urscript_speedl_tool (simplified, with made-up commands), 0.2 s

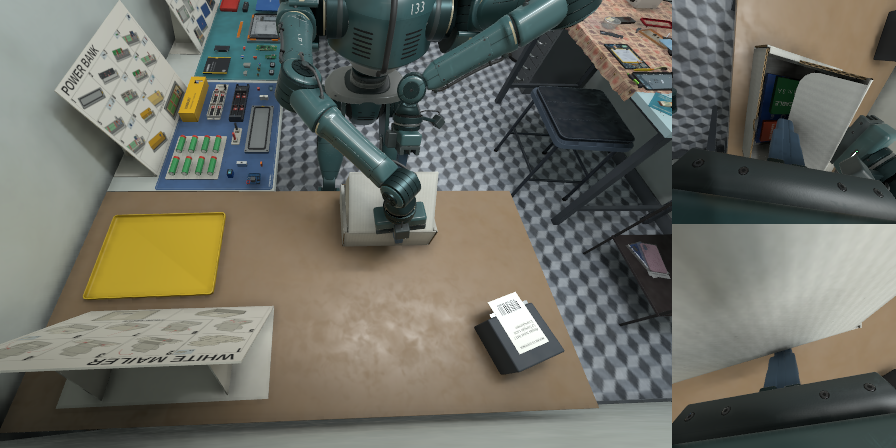R 184 660 359, 20 98 1, 98 -20 5, 0. L 187 593 507, 1 89 -45, 4 -45 -89, 0. Base. Camera 726, 3 86 51, 100 -4 0

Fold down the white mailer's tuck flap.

right: speedl(in_tool([-0.001, 0.000, -0.017, 0.00, 0.00, 0.00]), a=5)
right: rq_move(255)
left: speedl(in_tool([0.002, -0.041, -0.056, 0.00, 0.00, 0.00]), a=5)
left: rq_move(255)
set_base([0.000, 0.000, 0.00])
